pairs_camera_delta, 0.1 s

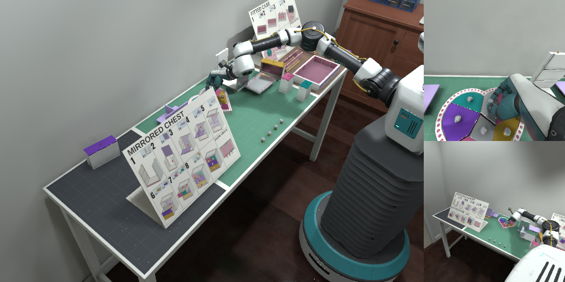R -13 -228 1596, -45 79 41, -51 -61 61, 2, tips 16 35 124, 16 59 125, 6 45 64, -10 43 57, -22 41 52. Base. Camera 997, 3 -71 -70

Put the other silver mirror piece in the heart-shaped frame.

position x=-1 y=+4 z=+5 grip=-2 thumb thumb_x=+1 thumb_y=+6 thumb_z=-2 index index_x=+1 index_y=-6 index_z=-2 middle middle_x=+0 middle_y=+0 middle_z=+0 ring ring_x=+0 ring_y=+0 ring_z=+0 little little_x=+0 little_y=+0 little_z=+0 | base forward=+0 left=+0 turn_left=+0.0
